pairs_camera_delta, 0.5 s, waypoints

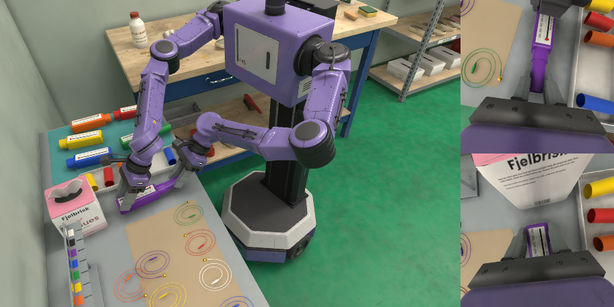R -321 141 944, -44 81 39, -49 -58 64, 44. L -173 85 1008, -55 78 29, -50 -59 64, 29. Base. Camera 779, -3 -73 -69

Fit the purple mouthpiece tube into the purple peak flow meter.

R: position x=+1 y=+0 z=+0 rotation rx=-0.1 ry=-0.2 rz=+0.0 grip=-10 | L: position x=-3 y=+6 z=+4 rotation rx=-3.3 ry=-3.9 rz=+4.0 grip=-28 | base forward=+0 left=+0 turn_left=+0.0
